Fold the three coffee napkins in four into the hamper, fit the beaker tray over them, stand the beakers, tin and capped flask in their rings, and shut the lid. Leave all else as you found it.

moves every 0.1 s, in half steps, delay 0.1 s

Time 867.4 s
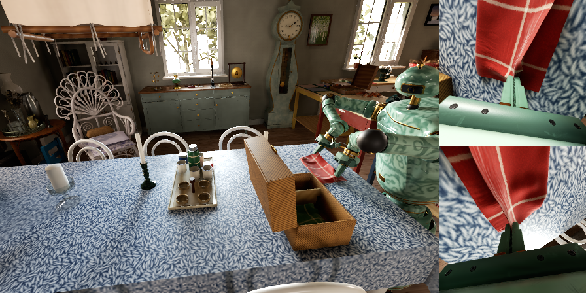C526 R648662545459589520409460491002e684590600 L653664482471596497595529509001e639584424

R512510501 L516502501502500492500
R512510501 L516502501502500492500
R514510501 L516502501502500490500
R512510501 L514502503500500492500
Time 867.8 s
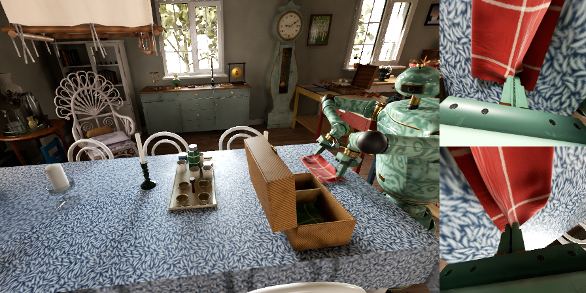C526 R651665545458589521409459491002e684592601 L657665482478597498597523509001e638585423

L510500502500500496500
R502500502
hold
hold
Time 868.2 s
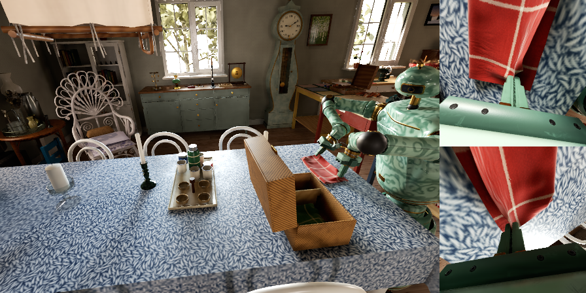C526 R652666545458589521409459491002e685593601 L658665483479598498597521509001e638585423

hold
hold
R502500498500502500518 L500500500500500500519
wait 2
R502498500500500498500
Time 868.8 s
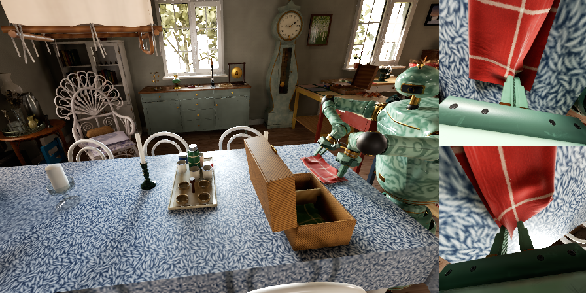C526 R652666545459589521409459492020e684593601 L658665483479598498597521509001e638586423

R506500502496498492500 L502494500502500496500
R512502501493498486500 L504488500502500492500
R516504503493498482500 L504484500502500492500
R516502503493496480500 L504484500502500492500
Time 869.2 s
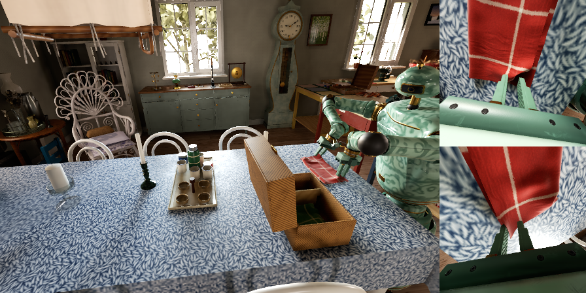C526 R653666545465592518406466493020e686592602 L658664483483599499598517509020e638585422

R516502503493496480500 L504486498502500490500
R516502503493498480500 L504486498500500490500
R516502503493498482500 L504482498500500490500
R516500503493498484500 L506480498502500492500
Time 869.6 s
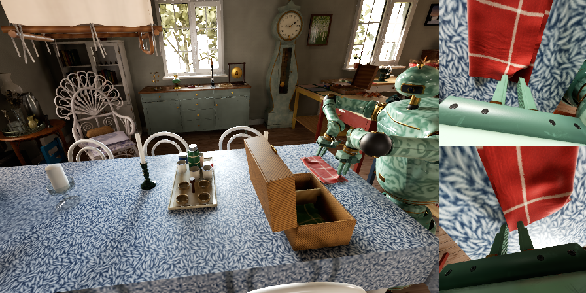C526 R657667546478597512403479492020e689592605 L659661482490599499599510509020e639584419

R516500503493500486500 L506480498502500492500
R518498501493500488500 L504480496502500490500e503500486
R518498503493498488500 L504480498502500490500e501502484
R516496503493498486500 L504480496500500492500
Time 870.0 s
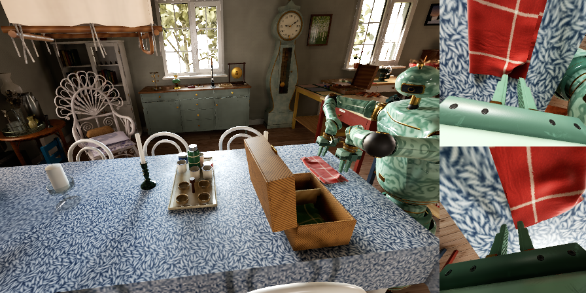C526 R660667547488599507401488492020e692592607 L659656482497600500600503509020e639583416

R510484502495500488500 L500480496
R504470500496500490500 L498478494500500498500
R502462500494500490500 L498476492
R498462500494502490500 L496476492
